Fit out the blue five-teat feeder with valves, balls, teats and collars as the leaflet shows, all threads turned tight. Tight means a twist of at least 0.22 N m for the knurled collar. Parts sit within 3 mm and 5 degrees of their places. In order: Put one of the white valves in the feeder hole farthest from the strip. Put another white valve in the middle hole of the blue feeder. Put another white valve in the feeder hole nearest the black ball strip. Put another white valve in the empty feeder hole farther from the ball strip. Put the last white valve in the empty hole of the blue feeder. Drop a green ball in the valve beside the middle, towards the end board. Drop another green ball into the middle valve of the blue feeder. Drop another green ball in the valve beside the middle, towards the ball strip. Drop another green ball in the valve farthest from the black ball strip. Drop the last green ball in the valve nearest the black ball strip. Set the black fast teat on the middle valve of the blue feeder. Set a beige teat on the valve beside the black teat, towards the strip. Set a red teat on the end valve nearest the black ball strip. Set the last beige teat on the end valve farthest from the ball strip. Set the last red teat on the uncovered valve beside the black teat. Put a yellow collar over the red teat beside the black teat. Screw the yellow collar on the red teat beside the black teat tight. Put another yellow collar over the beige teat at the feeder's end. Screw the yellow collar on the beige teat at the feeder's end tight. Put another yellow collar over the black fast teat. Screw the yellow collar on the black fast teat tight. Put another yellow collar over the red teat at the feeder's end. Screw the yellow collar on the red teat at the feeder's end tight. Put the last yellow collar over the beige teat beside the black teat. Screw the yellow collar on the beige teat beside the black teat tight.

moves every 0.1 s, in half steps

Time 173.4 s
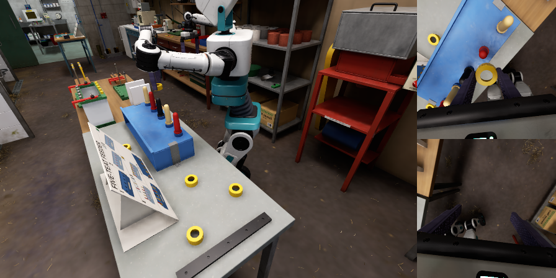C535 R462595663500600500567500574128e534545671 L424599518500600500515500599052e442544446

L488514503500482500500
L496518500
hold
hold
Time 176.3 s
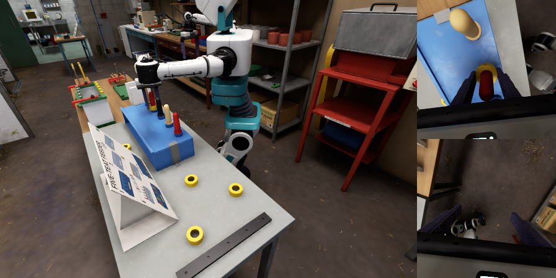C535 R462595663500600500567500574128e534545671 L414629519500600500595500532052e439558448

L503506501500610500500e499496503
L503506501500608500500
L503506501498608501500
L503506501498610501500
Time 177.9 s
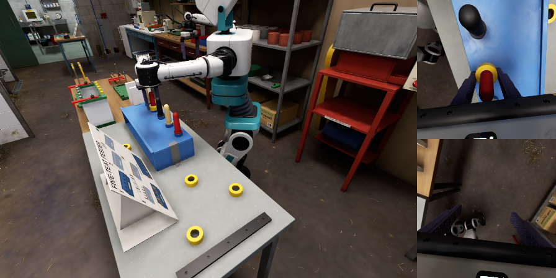C535 R462595663500600500567500574128e534545671 L414630519500600501414500449052e439560448

hold
L500500500500500500500
hold
hold
hold
L500500500500500500513
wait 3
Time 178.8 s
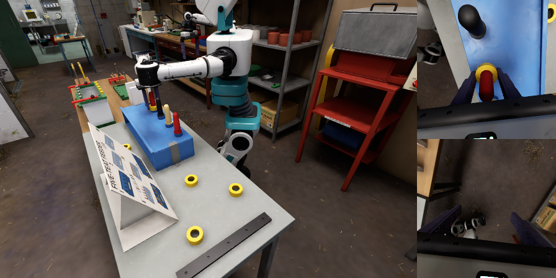C535 R462595663500600500567500574128e534545671 L414630519500600501414500449062e439560448

hold
hold
L500500500500498500500
L502502499499464498500
L502504499499420498500
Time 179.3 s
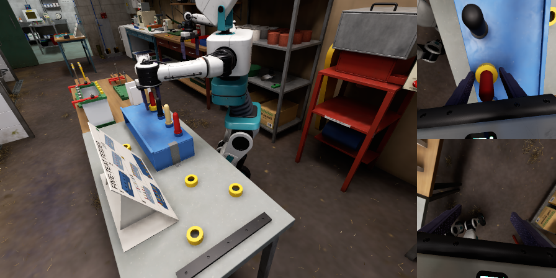C535 R462595663500600500567500574128e534545671 L414630519500600500420500440065e438560448

L502504499500398500500
L500502500500394500500
L500500500500392500500
L500500500500392500500e499494503
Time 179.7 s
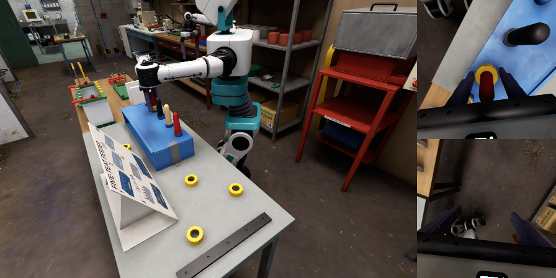C535 R462595663500600500567500574128e534545671 L414630519500600500486500401065e438560448

L502500499500392500500
L500500500500392500500
L500500500500392500500
L500500500500392500500
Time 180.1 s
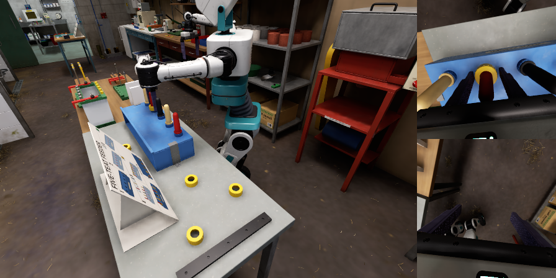C535 R462595663500600500567500574128e534545671 L414630519500600500562500422065e438560448

L500500500500392500500
L500500500500392500500e500496500
L500500500500392500500
L500500500500392500500
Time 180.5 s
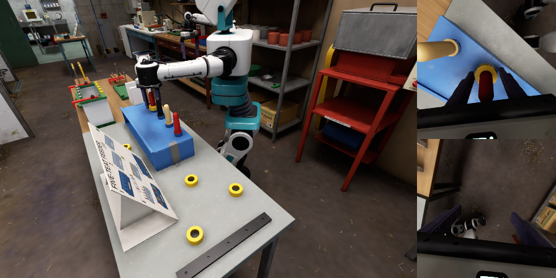C535 R462595663500600500567500574128e534545671 L414630519500600500600500492065e438560448

L500502500500392500500
L500500500501392502500e502492496
L500500500501392502500
L500498500500392500500
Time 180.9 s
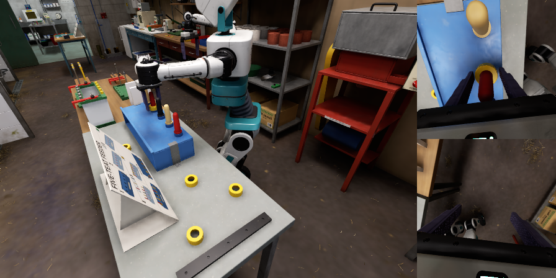C535 R462595663500600500567500574128e534546671 L414631519500600500574500567065e439559448

L500498500500392500500
L500502500500394500500
L500502500500394500500
L500500500500392500500
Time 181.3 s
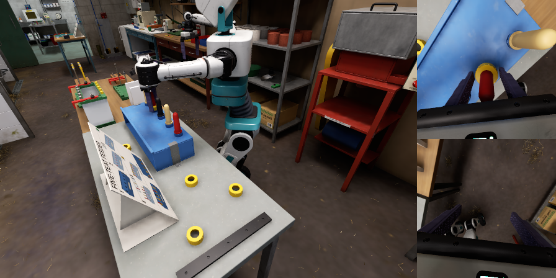C535 R462595663500600500567500574128e534546671 L414631519500600500503500600065e438559448

L500500500500392500500
L500500500500392500500e500492500
L500500500500392500500
L500498500500392500500
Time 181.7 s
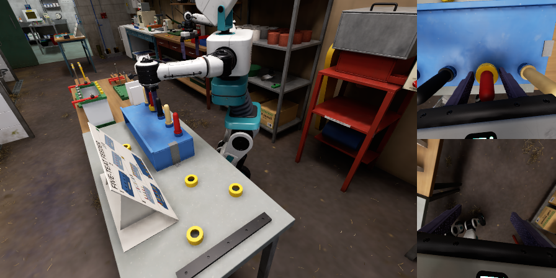C535 R462595663500600500567500574128e534545671 L414630519500600500429500570065e438558448

L500500500500392500500
L500500500500396500500
L500500500500428500500
L500500500
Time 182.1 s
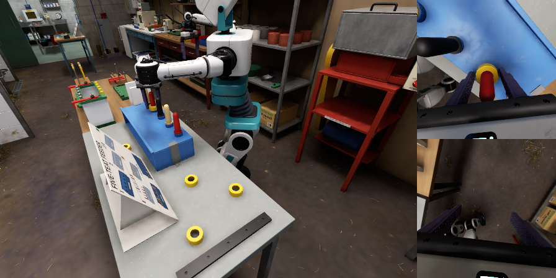C535 R462595663500600500567500574128e534545671 L414630519500600500400500507065e438559448

hold
L500500500500500500482
hold
hold
hold
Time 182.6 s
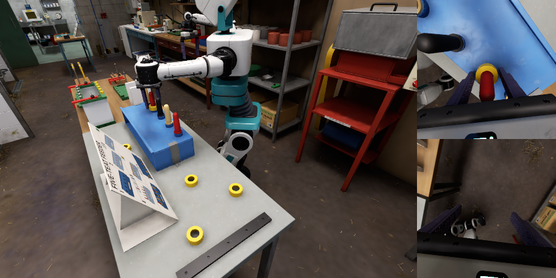C535 R462595663500600500567500574128e534545671 L414630519500600500400500505053e438559448

hold
hold
L503500501500504500500
L503500501500536500493
L503502501500580500504
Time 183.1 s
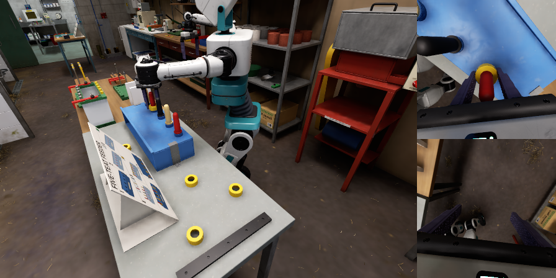C535 R462595663500600500567500574128e534545671 L414630519500600500401500516052e438559448

L503502501500604500500
L503502501500608500500e499496503
L503502501500610500500
L503502501500610500500
